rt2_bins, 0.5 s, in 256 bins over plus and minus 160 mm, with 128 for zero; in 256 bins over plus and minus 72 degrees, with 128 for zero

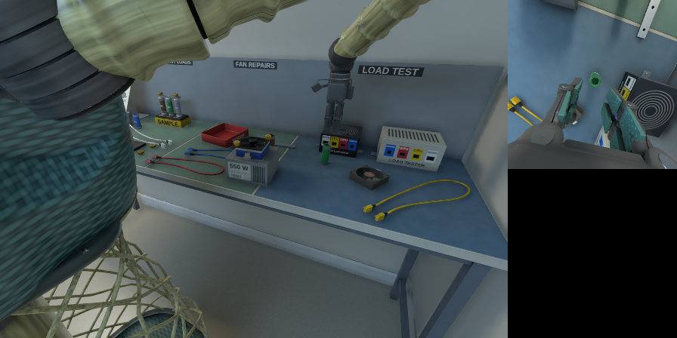R 792 -263 1014, 0 0 -100, 97 25 0, 44. Base. Camera -29 -564 1318, 67 54 -50, 62 -78 -2

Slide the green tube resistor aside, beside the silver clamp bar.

0 129 136 70 128 128 128 155 128 128 128
